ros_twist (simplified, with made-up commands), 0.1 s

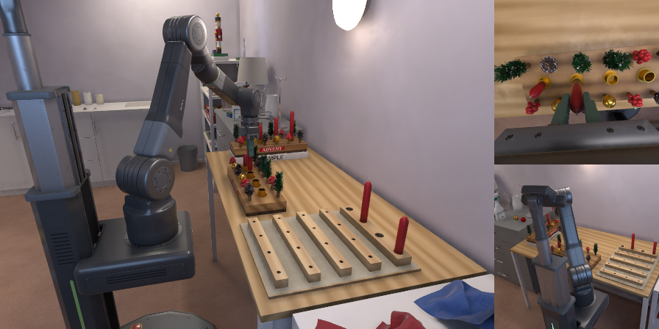R 439 352 158, 0 0 -100, 1 -100 0, 22. Base. Camera 163 -826 550, 20 92 -35, 97 -22 -1

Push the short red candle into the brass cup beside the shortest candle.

twist: {linear: {x: -0.001, y: -0.003, z: -0.039}, angular: {x: 0.00, y: 0.00, z: 0.00}}
gripper: {position: 0.020}
cmd_vel: {linear: {x: 0.000, y: 0.000}, angular: {z: 0.00}}
